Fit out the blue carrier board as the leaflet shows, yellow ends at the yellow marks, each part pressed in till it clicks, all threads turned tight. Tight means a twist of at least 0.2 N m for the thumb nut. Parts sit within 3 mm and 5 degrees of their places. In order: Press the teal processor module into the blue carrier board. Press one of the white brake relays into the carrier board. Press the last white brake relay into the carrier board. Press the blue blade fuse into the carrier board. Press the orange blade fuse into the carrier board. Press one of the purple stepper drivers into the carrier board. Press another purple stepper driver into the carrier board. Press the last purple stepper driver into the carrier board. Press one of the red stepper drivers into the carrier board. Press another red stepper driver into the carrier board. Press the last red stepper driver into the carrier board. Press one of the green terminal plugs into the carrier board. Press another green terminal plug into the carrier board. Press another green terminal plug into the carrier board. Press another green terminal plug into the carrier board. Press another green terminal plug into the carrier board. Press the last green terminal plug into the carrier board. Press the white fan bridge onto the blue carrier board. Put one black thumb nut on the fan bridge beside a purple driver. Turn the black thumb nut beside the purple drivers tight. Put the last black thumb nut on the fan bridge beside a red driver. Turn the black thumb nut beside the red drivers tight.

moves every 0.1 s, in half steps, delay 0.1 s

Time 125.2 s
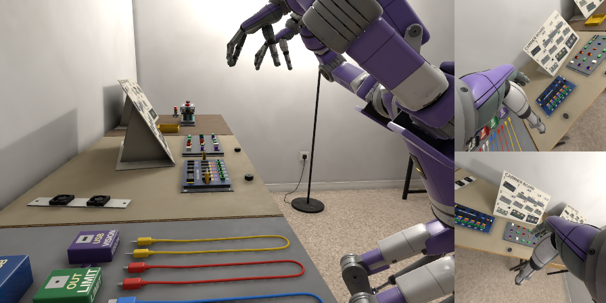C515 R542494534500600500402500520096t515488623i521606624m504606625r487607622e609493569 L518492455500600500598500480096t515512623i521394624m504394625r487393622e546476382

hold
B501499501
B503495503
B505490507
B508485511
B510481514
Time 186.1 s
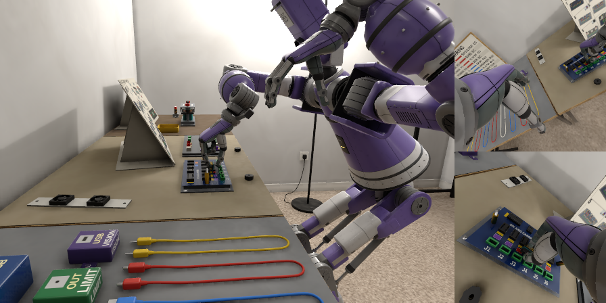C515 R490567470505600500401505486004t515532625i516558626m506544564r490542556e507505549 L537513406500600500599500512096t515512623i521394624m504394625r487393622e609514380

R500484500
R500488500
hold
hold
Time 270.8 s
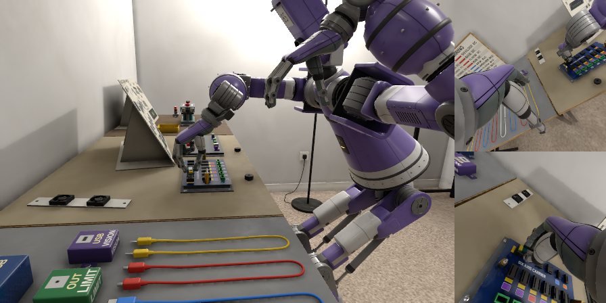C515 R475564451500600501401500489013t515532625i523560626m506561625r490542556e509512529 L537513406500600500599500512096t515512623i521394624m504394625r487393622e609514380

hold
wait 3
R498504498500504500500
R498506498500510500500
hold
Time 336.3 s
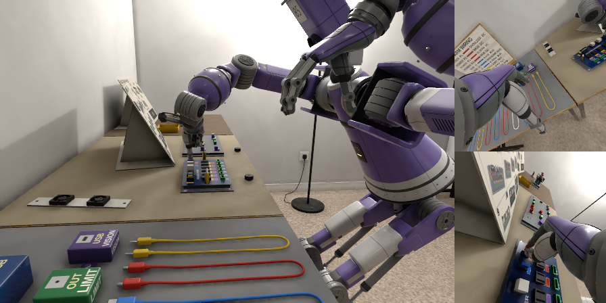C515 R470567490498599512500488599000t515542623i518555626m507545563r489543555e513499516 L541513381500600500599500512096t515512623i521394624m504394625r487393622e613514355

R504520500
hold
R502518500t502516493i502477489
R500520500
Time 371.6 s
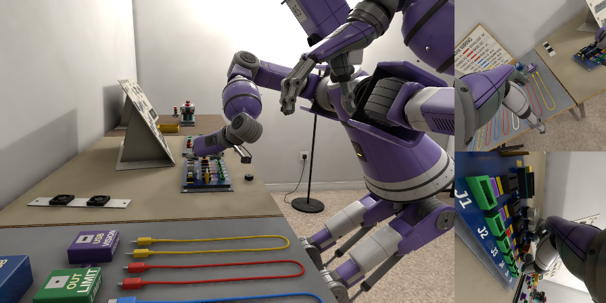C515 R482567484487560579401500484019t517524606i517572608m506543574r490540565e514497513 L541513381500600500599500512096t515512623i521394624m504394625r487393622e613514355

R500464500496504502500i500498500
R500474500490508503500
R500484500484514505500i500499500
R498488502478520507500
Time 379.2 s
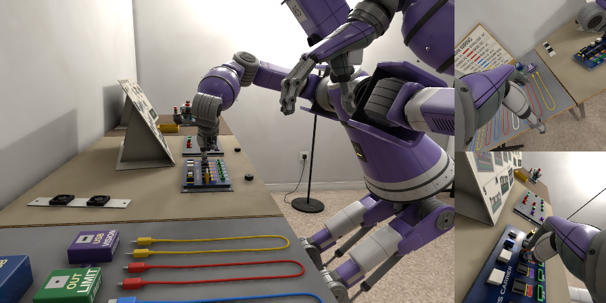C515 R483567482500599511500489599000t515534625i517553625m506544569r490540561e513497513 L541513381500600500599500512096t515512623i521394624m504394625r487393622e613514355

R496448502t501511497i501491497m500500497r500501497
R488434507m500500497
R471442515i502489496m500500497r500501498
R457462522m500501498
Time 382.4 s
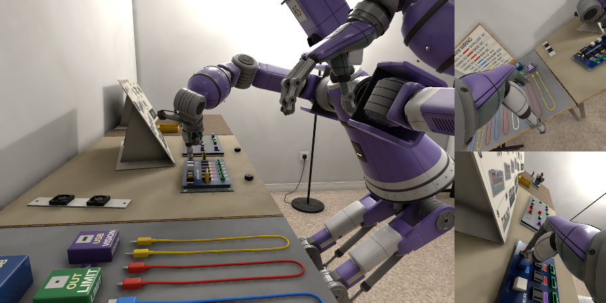C515 R470565489500599512500488599000t515537625i517553625m507545563r490543556e513499515 L541513381500600500599500512096t515512623i521394624m504394625r487393622e613514355

hold
R500504500t502512496i502487495
R500506500
R500506500
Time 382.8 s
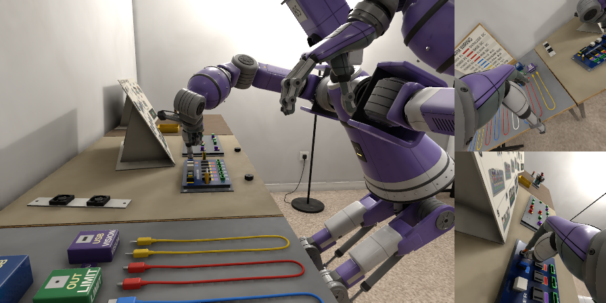C515 R470566489500599512500488599000t514537625i518552625m507545563r490543556e513499515 L541513381500600500599500512096t515512623i521394624m504394625r487393622e613514355

R500504500
R500506500
hold
R500504498t504512496
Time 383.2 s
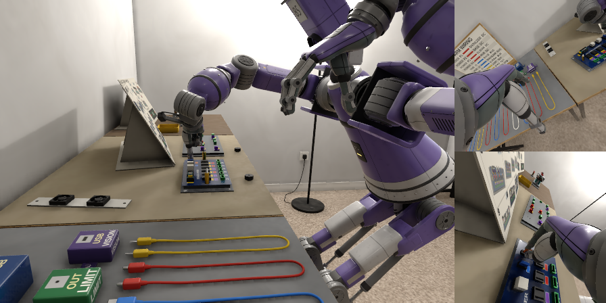C515 R471567489500599512500488599000t513538624i519551625m507545563r490543556e513499515 L541513381500600500599500512096t515512623i521394624m504394625r487393622e613514355

hold
hold
hold
R500504502
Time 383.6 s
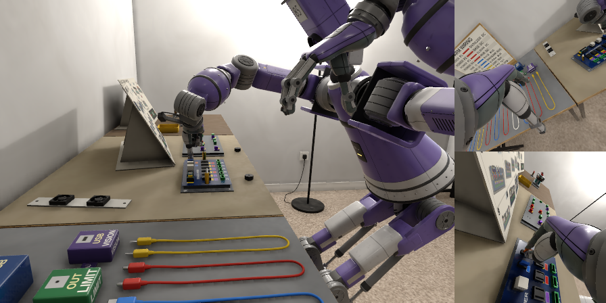C515 R471567489499599512500488599000t513538624i519551625m507545563r490543556e513499515 L541513381500600500599500512096t515512623i521394624m504394625r487393622e613514355

R500504504t505511496
R498504504
hold
hold
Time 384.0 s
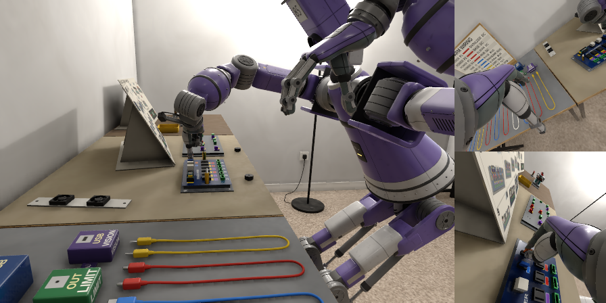C515 R470567490499599512500488599000t514538624i519551625m506545563r490543556e513499515 L541513381500600500599500512096t515512623i521394624m504394625r487393622e613514355

R500506502
hold
Rt506512497
hold
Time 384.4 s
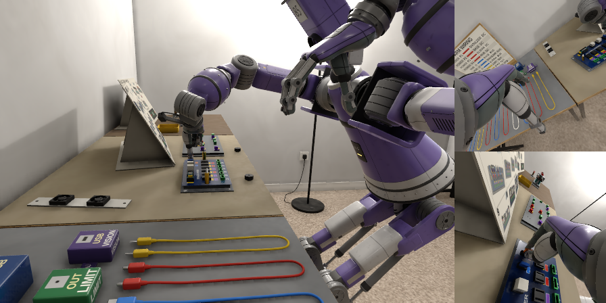C515 R471567490499599512500488599000t514538624i519551625m507545563r490543556e512499516 L541513381500600500599500512096t515512623i521394624m504394625r487393622e613514355

hold
hold
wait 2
R498508500t507517493i501483491
R498510502t508518493i502481491
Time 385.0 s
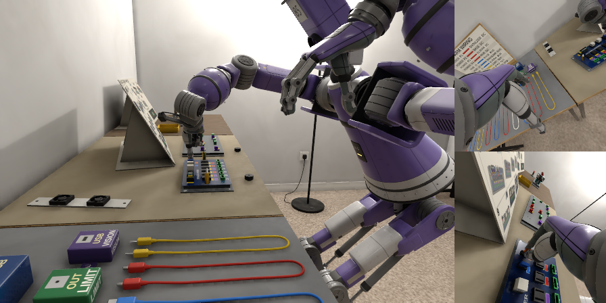C515 R471567490499599512500488599000t514538624i519551625m507545563r490543556e512499516 L541513381500600500599500512096t515512623i521394624m504394625r487393622e613514355

R500512502
R500514502t508518493i502482491
R500516502
R500516502
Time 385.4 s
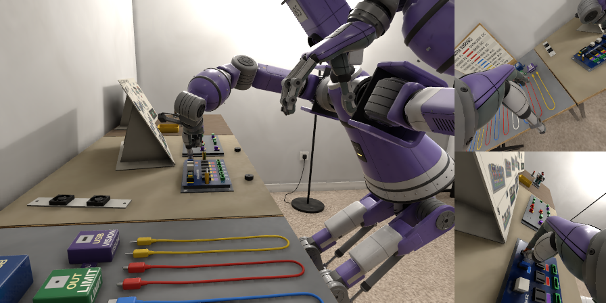C515 R470568490499599512500488599000t515538624i517551625m507545563r490543556e512500516 L541513381500600500599500512096t515512623i521394624m504394625r487393622e613514355

R500516500
R500516500
R500518502
hold
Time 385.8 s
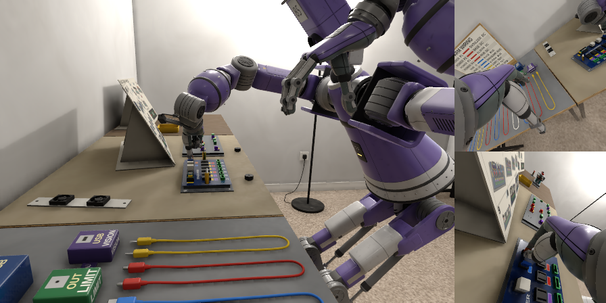C515 R470568490499599512500488599000t516537624i517551624m507545563r490543556e512500515 L541513381500600500599500512096t515512623i521394624m504394625r487393622e613514355

hold
R500512500t501519492i503485493
R500508500t500514495i502489495
R500504500t501505499i501496499
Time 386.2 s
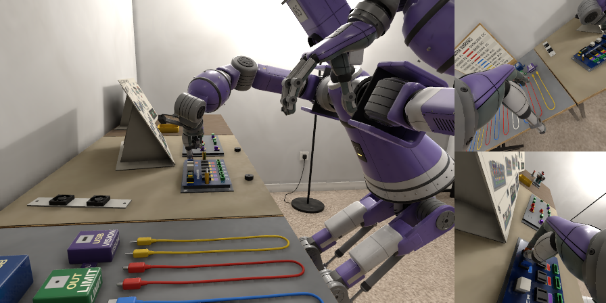C515 R470569490499599512500488599000t516538624i517551624m507545563r490543556e512500515 L541513381500600500599500512096t515512623i521394624m504394625r487393622e613514355

R502502500t501499500i501500500
Rt501498500i500501500
R500500502500498500500t501498500i500501499
R500488502494492500500t500497500i499502499
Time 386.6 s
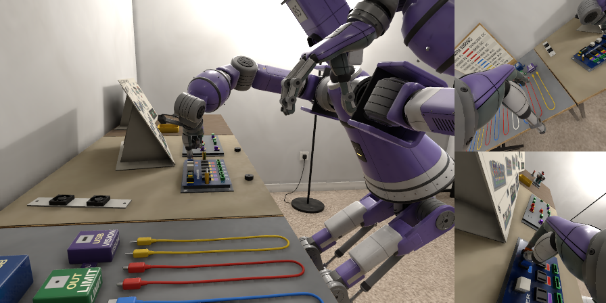C515 R470569490499599512500488599000t516536624i517553625m507545563r490543556e512500515 L541513381500600500599500512096t515512623i521394624m504394625r487393622e613514355

R500476502486486499500t500495500i499506500m500500502r500499502e504464532
R500474502484486499500i498508501m500501504r500499505e504466536
R500480500486488497500t499498500m500499505r500499505
R500488498t499500500m500498507r500499505
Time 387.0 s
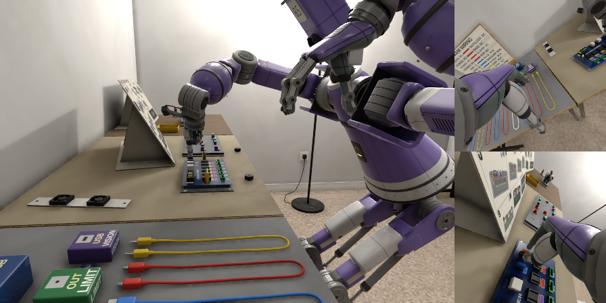C515 R470564490499600502490498599007t516531624i516560625m507546566r490542560e513494522 L541513381500600500599500512096t515512623i521394624m504394625r487393622e613514355

R500496498496498500500i500501500m500498506r500499505
Rm500501503r500499504
Rt500503500i500498500m500500504r500499504
Rt500505500i500496500r500499502
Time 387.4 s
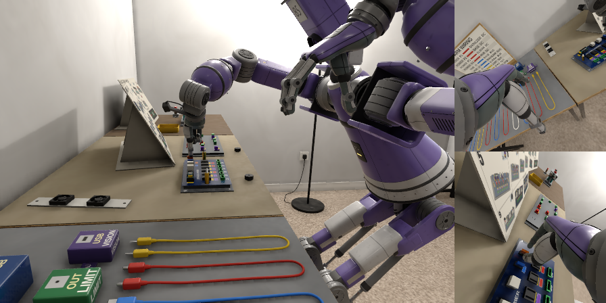C515 R470563489499600500489500599006t515532624i516561625m507544572r490541565e513494523 L541513381500600500599500512096t515512623i521394624m504394625r487393622e613514355

Rt500505500
Rt500505500i501495500
Rt500505500i501496500
Rt500504500i501496500
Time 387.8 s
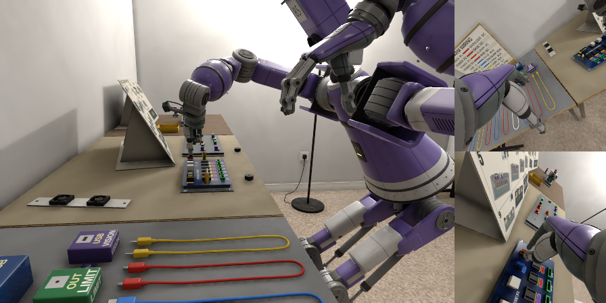C515 R470563489500600500489500599000t515537624i516557625m507543574r490540566e513494523 L541513381500600500599500512096t515512623i521394624m504394625r487393622e613514355

Rt499505500i500495500
Rt500504500i500496500
Rt500505498i500495498m500500499
Rt501510496i502490496m500500497r500500497
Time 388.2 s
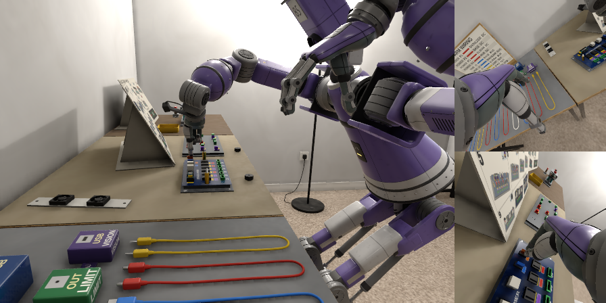C515 R470563489500600500489500599000t515541625i516553626m507543574r490540566e513494523 L541513381500600500599500512096t515512623i521394624m504394625r487393622e613514355

Rt501506498i501495498
R500502500i501495499m500500497r500500497
R500504500m500500497r500500497
R500508500m500500497r500501498
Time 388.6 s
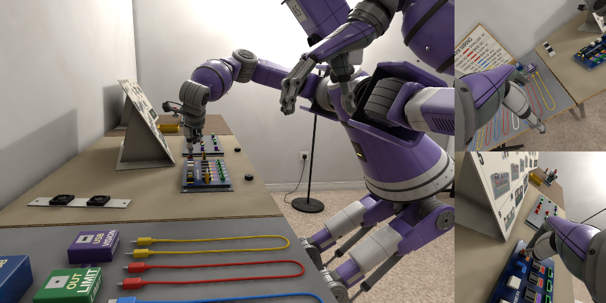C515 R470564489500600500489500599000t515542624i517553626m507544571r490540563e513494523 L541513381500600500599500512096t515512623i521394624m504394625r487393622e613514355

R500508500i501495498r500501498
R500510500t501507498i501493498
R500512500t501512496i501489496m500500498r500501499
R500514500t501513495i502487495m500500497r500501498
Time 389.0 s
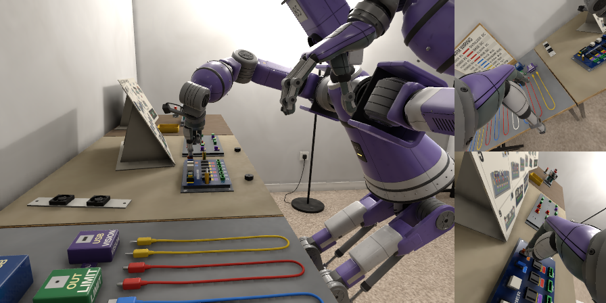C515 R470564489499600500489500599000t515542624i517552626m507544569r490541561e513495523 L541513381500600500599500512096t515512623i521394624m504394625r487393622e613514355

R500518500r500501497
R500520500m500500497
R500522500t502513496r500501497
Rm500501498
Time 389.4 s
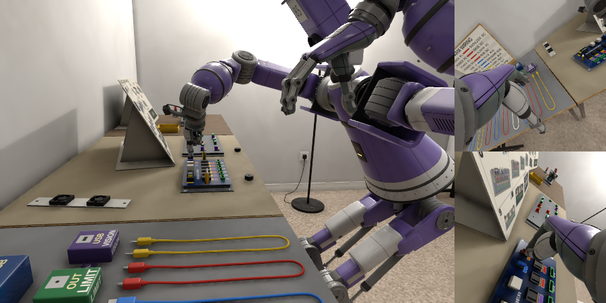C515 R471566490499600500489500599000t514542624i517552626m507544565r490542558e513495523 L541513381500600500599500512096t515512623i521394624m504394625r487393622e613514355

Rm500501498
hold
hold
R498508498
R498500498i502488496
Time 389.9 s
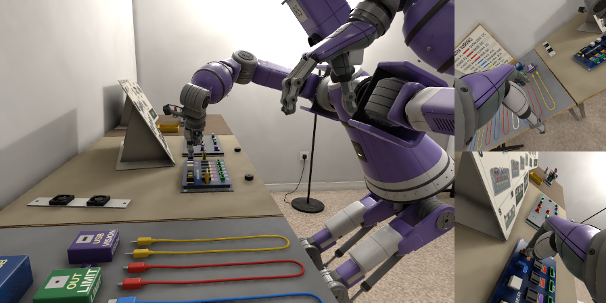C515 R471566490499600500489500599000t514542624i517552626m507545563r490543556e513495523 L541513381500600500599500512096t515512623i521394624m504394625r487393622e613514355

R498494500t502506497i501494497m500500502r500499502
R498486500t501494499i499504499m500498507r500499505
R500480500t501487500i498513500m500500508r500497509
R500480500t501488500i498515500m499501507r500498508
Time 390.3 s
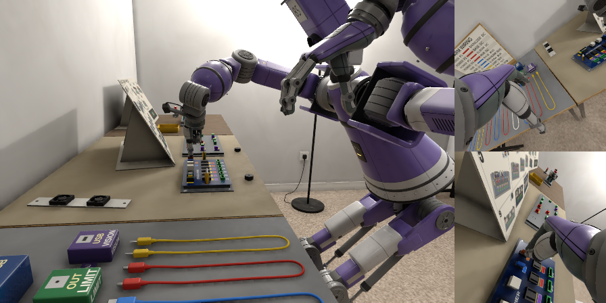C515 R470563489500600500489500599000t515539624i517552626m507543567r490542559e513494523 L541513381500600500599500512096t515512623i521394624m504394625r487393622e613514355

R500488500i498511500m499500506
R500492500i499504500
Rm500500501
Rm500500501
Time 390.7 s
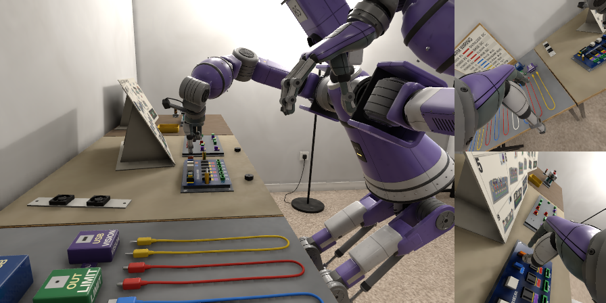C515 R471561489500600500489500599010t515529624i515565625m506543574r490540566e513493524 L541513381500600500599500512096t515512623i521394624m504394625r487393622e613514355

hold
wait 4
R500486500
R500470500
R500454500m500500499
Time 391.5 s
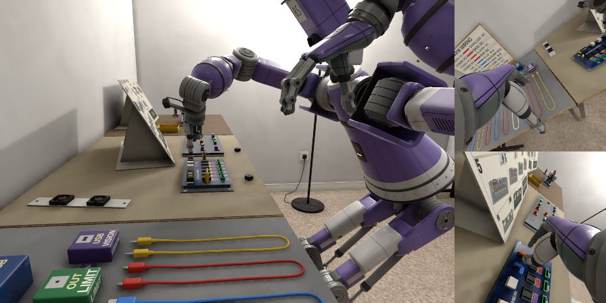C515 R471560489500600500489500599011t515528624i515565626m506544575r490540566e513492524 L541513381500600500599500512096t515512623i521394624m504394625r487393622e613514355

R500446500
R498454500
R500472500
R500486500
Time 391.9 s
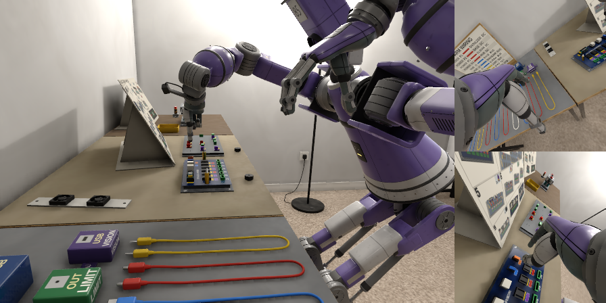C515 R470550489499600500489500599011t515528624i515565626m506544574r490540566e515488524 L541513381500600500599500512096t515512623i521394624m504394625r487393622e613514355

hold
R500500500
hold
B499499500
B495495500
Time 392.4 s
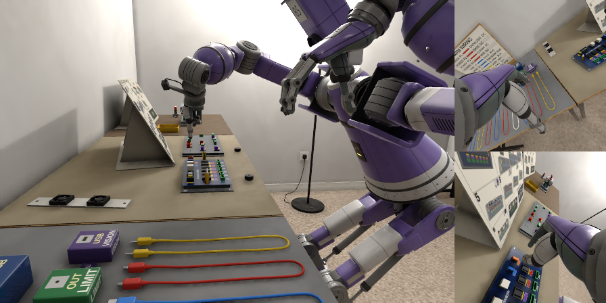C515 R470548489500600500489500599011t515528624i515565626m506544574r490540566e515487524 L541513381500600500599500512096t515512623i521394624m504394625r487393622e613514355

B487487499
B478479498
B472474498
B469471498
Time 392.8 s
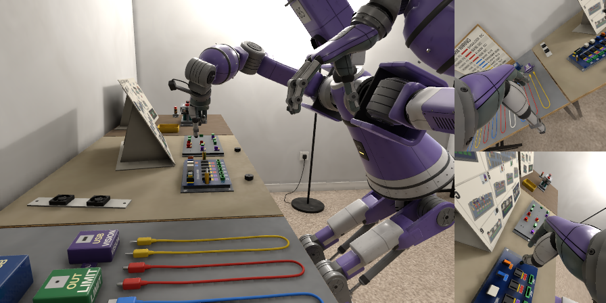C515 R476548497500600500489500599011t515528624i515565626m506544574r490540566e520487530 L546513388500600500599500511096t515512623i521394624m504394625r487393622e617514360

B471473498
B477478498
B485485499
hold
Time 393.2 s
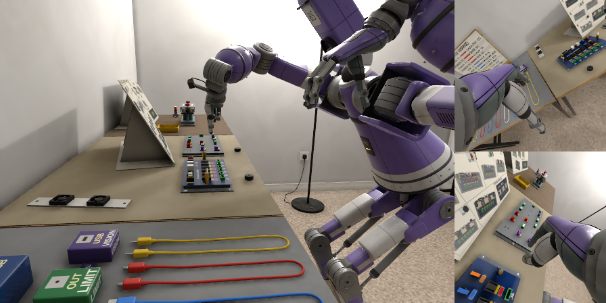C515 R487548510499600500490500599011t515528624i515565626m506544574r490540566e531487543 L556512401500600500599500511096t515512623i521394624m504394625r487393622e627514373

hold
hold
hold
hold
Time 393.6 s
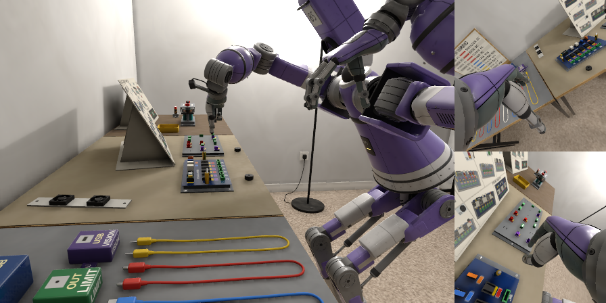C515 R487548510500600500490500599011t515528624i515565626m506544574r490540566e532487545 L556513401500600500599500511096t515512623i521394624m504394625r487393622e628514375

hold
hold
hold
R498500506500486500500t500497500i500503500
R495500512500472500500
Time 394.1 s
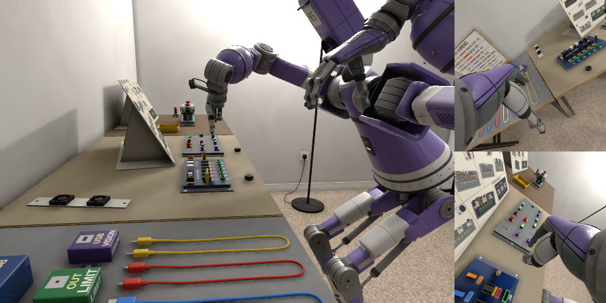C515 R487548511500600500489500599011t515528624i515565626m506544574r490540566e532486546 L556513402500600500599500511096t515512623i521394624m504394625r487393622e628514375

R493500516500466500500
R491500518500464500500i500501500
R491500518500462500500
R493502518500462500500
